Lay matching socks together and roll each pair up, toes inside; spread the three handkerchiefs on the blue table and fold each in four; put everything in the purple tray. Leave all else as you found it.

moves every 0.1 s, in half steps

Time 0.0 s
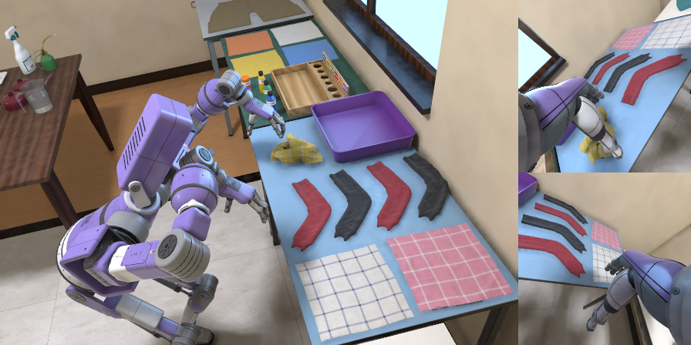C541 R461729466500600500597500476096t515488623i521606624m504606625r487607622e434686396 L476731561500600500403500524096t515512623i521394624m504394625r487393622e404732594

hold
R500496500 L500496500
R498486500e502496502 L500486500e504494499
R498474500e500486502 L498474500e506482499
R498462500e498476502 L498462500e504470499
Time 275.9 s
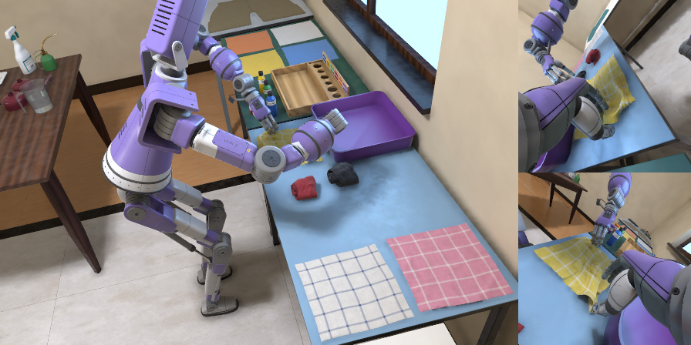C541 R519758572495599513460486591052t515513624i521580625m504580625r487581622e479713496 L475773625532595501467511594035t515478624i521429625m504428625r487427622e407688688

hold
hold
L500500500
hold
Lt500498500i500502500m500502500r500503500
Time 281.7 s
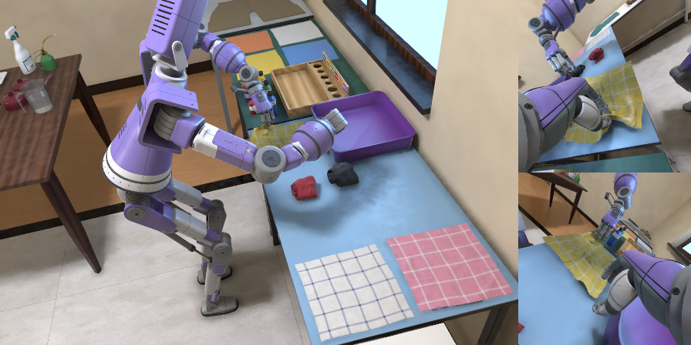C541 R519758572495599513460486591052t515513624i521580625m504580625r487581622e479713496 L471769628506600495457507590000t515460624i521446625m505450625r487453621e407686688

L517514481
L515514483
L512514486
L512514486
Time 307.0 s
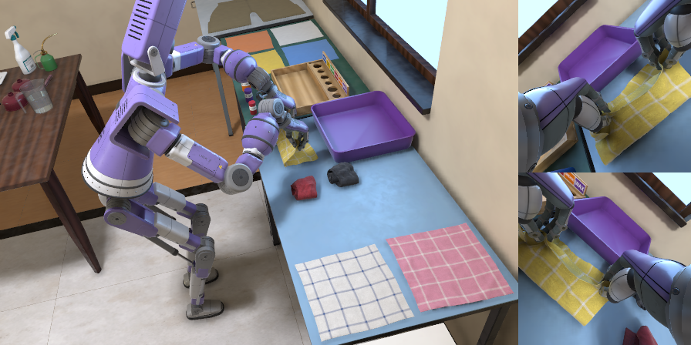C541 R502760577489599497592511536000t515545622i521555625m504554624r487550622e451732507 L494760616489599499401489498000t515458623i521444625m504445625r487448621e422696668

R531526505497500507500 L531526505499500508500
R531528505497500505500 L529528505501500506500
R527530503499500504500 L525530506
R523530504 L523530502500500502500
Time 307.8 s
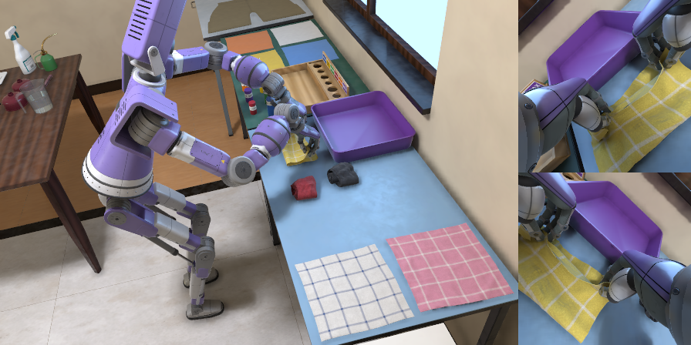C541 R511769579484599494592517536000t515545622i521555625m504554624r487550622e453731512 L503769618483599499401483498000t515458623i521444625m504445625r487448621e428700662

hold
hold
R502506502497500507500 L504506501499498508500
R506512501494500513500 L506512501500498514500
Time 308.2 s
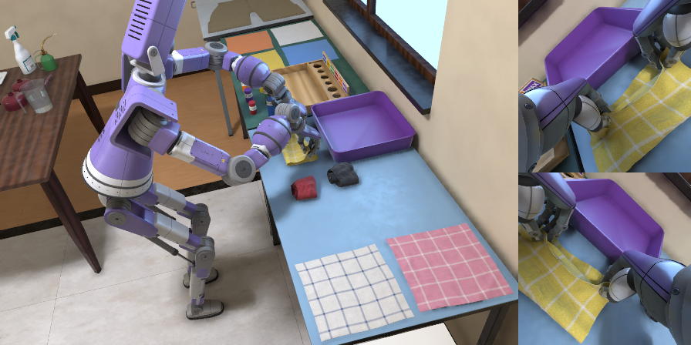C541 R511770579482598494591519536000t515545622i521555625m504554624r487550622e453730513 L503770618481598499402481497000t515458623i521444625m504445625r487448621e428700661

R509514503493500516500 L510514500501500516500
R509514503493500516500 L508514501501500516500
R507514503492500514500 L509514503501500516500
R507512503494500511500 L507514503500500514500
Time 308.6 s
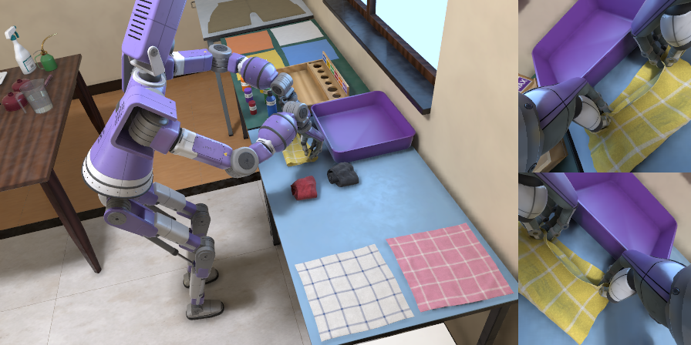C541 R512773579471595488588532535000t515545622i521555625m504554624r487550622e456727519 L504773618469595499405469497000t515458623i521444625m504445625r487448621e433700656

R507508503498500502500t501504499i500494498m500499500r500501500 L506508501500500502500t500500501r500499500e508496490
R506502501505500491500t500496501i500499500m500502501r500506500 L506502501500500490500t500505501i500498500m500497500r500495500
R504500499505500485500t500490502i500504500m500505501r500507500 L504498501501500484500t500507502i500497501m500496501r500492500
R502500502507500482500i500503500r500507500 L504500501499500482500t500507501i500496501
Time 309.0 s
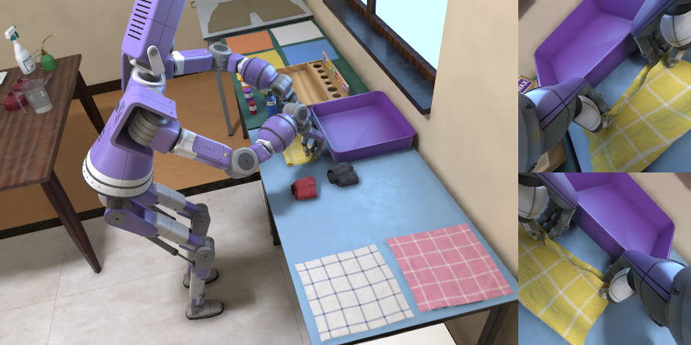C541 R514774580476597490590526535002t515539624i521557625m504557625r487556622e455727519 L506774618474597500403474497006t515463624i521442625m504442625r487442621e433700656

R505500503507500482500t500488501i500507500m500507500r500508500 L504500501499500482500t500507501i500495501m500495501r500493500
R504500501507500482500t500496500i500502500m500502500r500503500 L504500499501500482500t500503500i500498500m500498500r500498500
R504500501505500483500t500494500i500506500m500506500r500506500 L504500499501500482500t500505500i500495500m500495500r500495500
R504500501505500483500t500498500i500502500m500503500r500503500 L506500499501500482500t500501500i500499500m500499500r500499500
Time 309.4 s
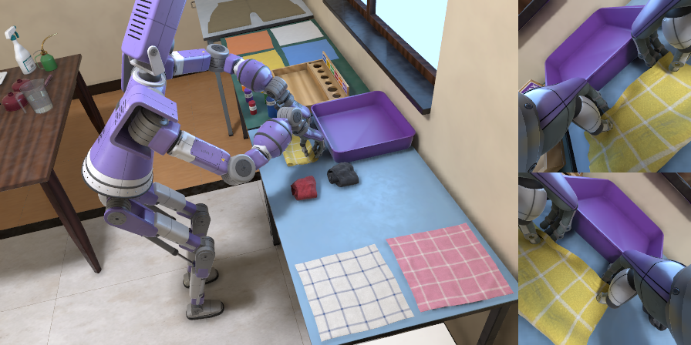C541 R515774580488599495592513536016t515531624i521562625m504562625r487562622e453730515 L507774618487599500401487497016t515469624i521438626m504437625r487437621e430702659

R504502501507500484500t500494500i500506500m500506500r500507500 L504500501501498482500t500506500i500494500m500494500r500494500
R504502501507500484500t500498500i500502500m500502500r500503500 L504502501499500482500t500502500i500499500m500499500r500498500
R504500501507500482500t500494500i500506500m500506500r500506500 L504502499499500482500t500507500i500494500m500494500r500494500
R504498501505500483500t500498500i500502500m500502500r500502500 L506496501501500484500t500501500i500499500m500499500r500499500
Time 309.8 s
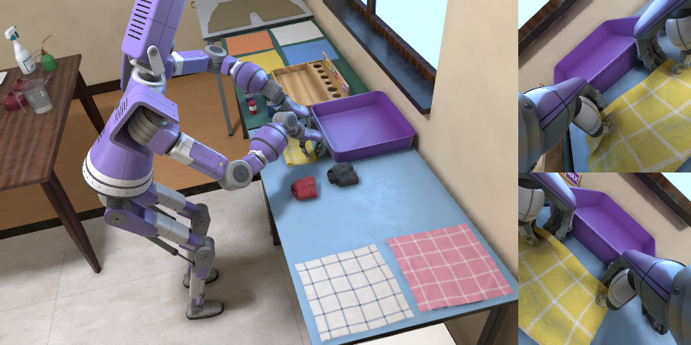C541 R516774581500600500593500537026t515527624i521567625m504568625r487568622e450733511 L509774618500600500400500497025t515473625i521433626m504433626r487432621e426704661

R504484501504500489500t500495500i500505500m500505500r500504500 L504484499500500488500t500505500i500495500m500495500r500495500e494494509
R502468502503500493500t500497500i500502500m500502500 L504468499501500492500t500501500i500499500m500499500r500499500
R502458502503500495500t500496500i500504500m500503500r500503500e510490490 L502458500501500494500t500504500i500496500m500496500r500496500
R500460500501500496500m500502500r500502500 L500460500499500496500t500501500i500499500m500499500r500499500
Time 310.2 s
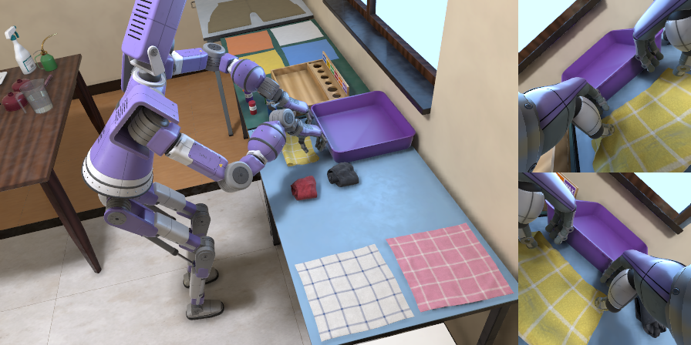C541 R517767581505600502593494537033t514523624i521571625m504571625r487572622e450733509 L509767618506600500400506497031t515476625i521430626m504430626r487429621e425702663

R498464498m500502500r500502500 L498464500500500498500t500503500i500497500m500497500r500497500
R494466499t501498500i500501500m500502500 L494468499m500499500r500499500
R492470499 L489470498t500503500i500498500m500498500r500498500
R492472499 L492472499
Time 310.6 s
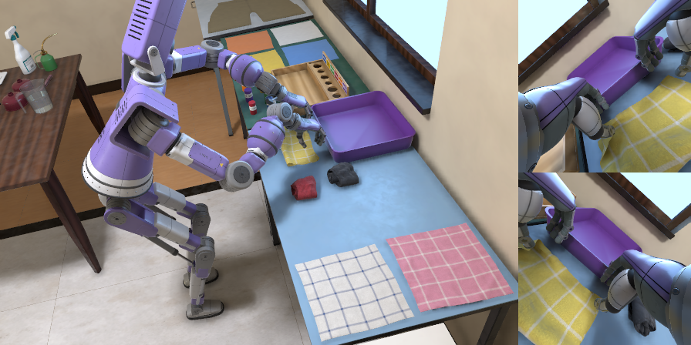C541 R516761581506600502593493536037t515521624i521572625m504573625r487573622e451732508 L508761618507600500400507497035t515478624i521428626m504428626r487427621e424699665

R494482499 L494480499
hold
R500500500
hold
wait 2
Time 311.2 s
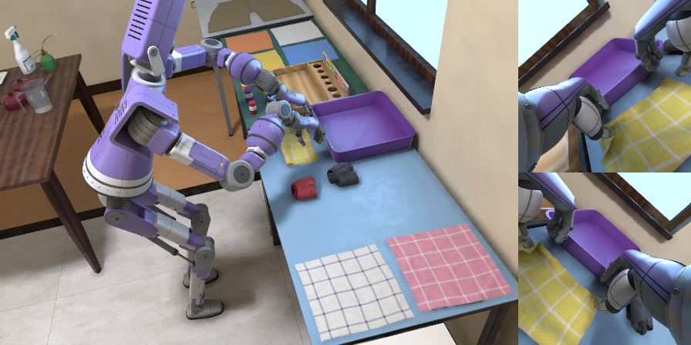C541 R515759581506600502593494536037t515521624i521573625m504573625r487573622e452731508 L508759618507600500400507497037t514479624i521428626m504427626r487427621e423698666

L498500500500504500500i500499500m500499500
L496500501500510502500t501501500i500498500r500499500
L492502501501518504500m500499500
L491502504503524504500t500502500m500498500r500498500
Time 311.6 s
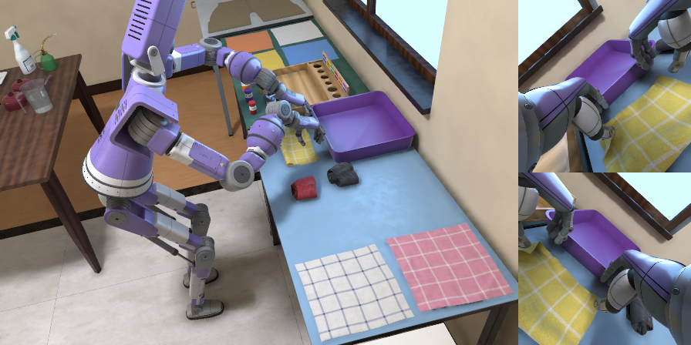C541 R515759581506600502593494537037t515521624i521573625m504573625r487573622e452731508 L506759618505600500400505506039t515480624i521426626m504426626r487426622e423697667

L489502504503530506500i500499500
L489502504503532506500t500502500i500498500m500498500r500498500e495480509
L489504506501532506500e497480509
L491506506501532506500t500502500m500498500r500498500e497484507
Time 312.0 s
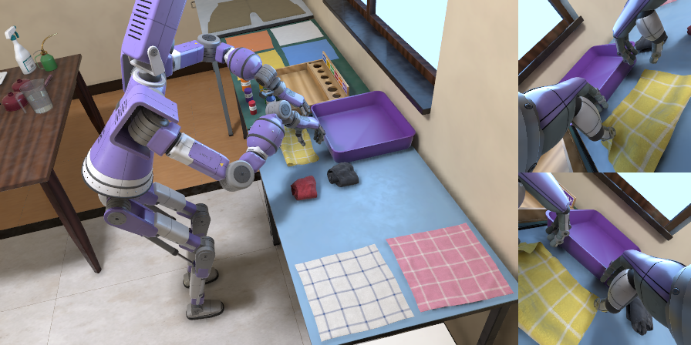C541 R515759581506600502593494537037t515521624i521573625m504573625r487573622e452731508 L504760619501600501404501528043t515482624i521424626m504424626r487424622e421694669

L491508504503532508500i500499500e500488502
L492506503503532506500t500502500i500498500r500498500
L491510506503532506500m500499500
L493508505503530506500t500502500m500498500r500498500
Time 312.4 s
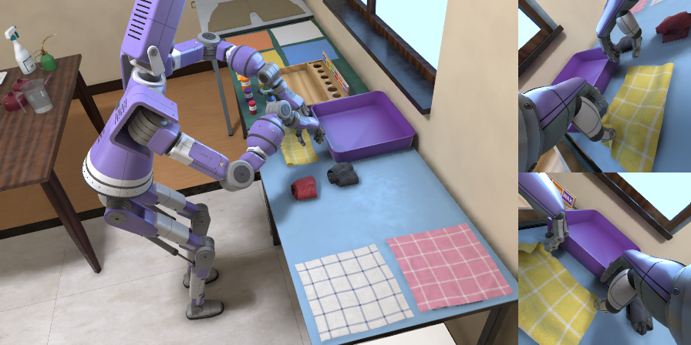C541 R515759581506600502593494536037t515521624i521573625m504573625r487573622e452731508 L502762620498600504413496549046t515484624i522422626m504423626r487422621e422692669

L495508505503532506500i499499500
L496510503503532506500t500502500i499498500r500498500
L497512505501532506500t500502500m501499500
L497512505503532506500t500502500i500498500m501498500r500498500
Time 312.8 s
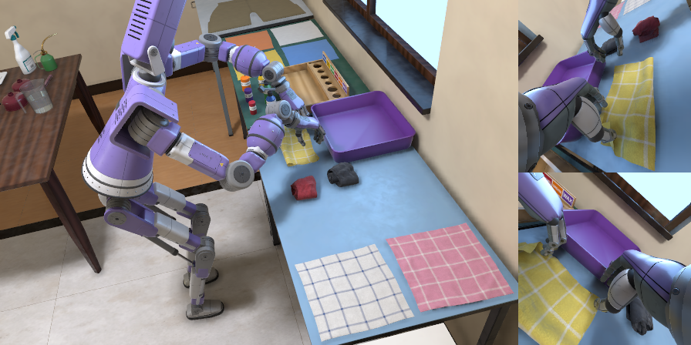C541 R515759581506600502593494536037t515521624i521573625m504573625r487573622e452731508 L501764621495600506426492567050t515486624i521421626m504421626r487420621e423693668

L497512507505532507500
L499514504507532507500t500502500i500498500m500498500r500498500
L501518506507532505500
L501522506507532505500t500502500i500498500m500498500r500498500
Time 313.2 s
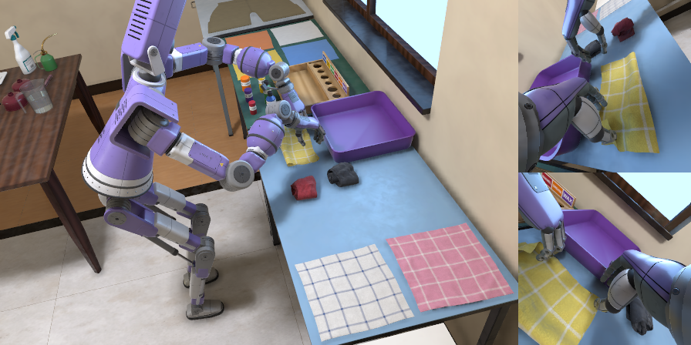C541 R515759581506600502593494536037t515521624i521573625m504573625r487573622e452731508 L501766622493599511441487580054t515487624i521419626m504419626r487418621e427696664

L501524508509530506500
L501524506509528505500e524504475
L503518506507520503500
L501512506504512501500
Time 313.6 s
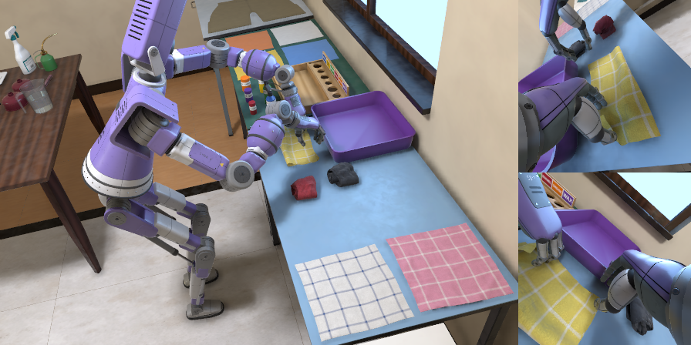C541 R515759581506600502593494537037t515521624i521573625m504573625r487573622e452732508 L501771624492598518459480589056t515489624i521418626m504417626r487417621e431697659

L500506502502506502500
hold
hold
hold
L501504508
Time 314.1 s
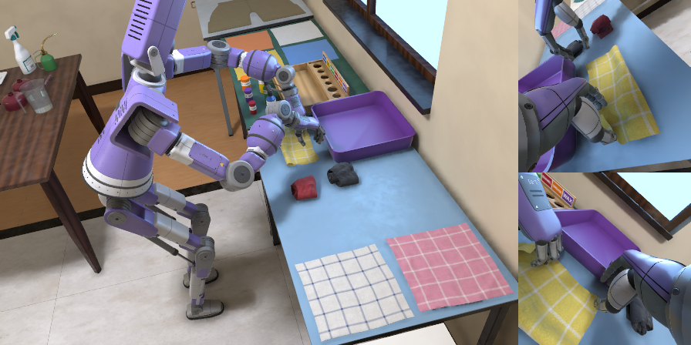C541 R515759581506600502593494537037t515521624i521573625m504573625r487573622e452731508 L501772624492598519461479590056t515489624i521418626m504417626r487417621e432698658

L501506516m500501500
L499506518
L501502516t500499500r500502500
L501502516i500501500r500501500
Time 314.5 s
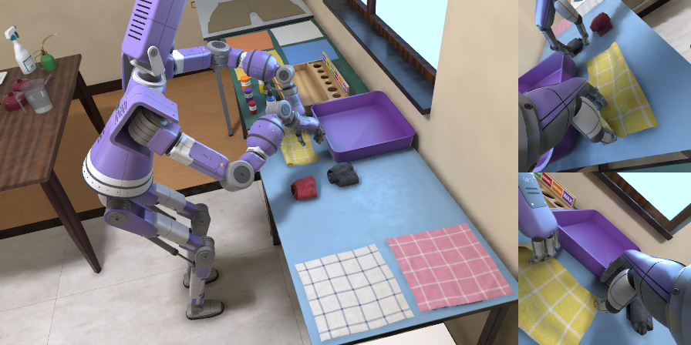C541 R515759581506600502593494537037t515521624i521573625m504573625r487573622e452732508 L501773627492598519461479590056t515489624i521418626m504418626r487417621e431698659

L503500516t500498500i500502500m500502500r500502500
L501500516t501496500r500505500
L502500514t500498500i500502500m500503500r500502500
L502500514t500496500i500502500r500505500
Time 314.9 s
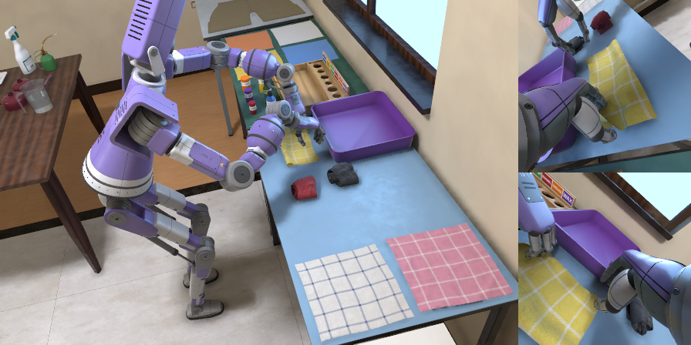C541 R515759581506600502593494537037t515521624i521573625m504573625r487573622e452732508 L502773631492598519461479590051t515486624i521420626m504420626r487421621e431698659

L504498513t501490499i500506499m500504499r500505500
L504498513502500500500t500499500i500501500m500501500r500503500
L506498513t500493499i500505499m500504499r500505500
L506498513t499501500i500502500m500502500r500501500
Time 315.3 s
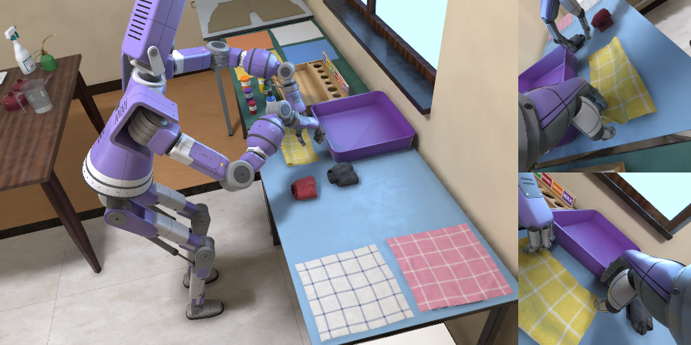C541 R515759581506600502593494537037t515521624i521573625m504573625r487573622e452732508 L502772633492598520461479589043t515481624i521423625m504423625r487425622e431698659

L506498511502500502500t500497500m500501500r500503500
L504502511t501490498i500506499m500503499r500502500
L504504511t500501500i501500500m499500500r500501500
L504508513502500500500t500496500i500502500m500502500r500503500
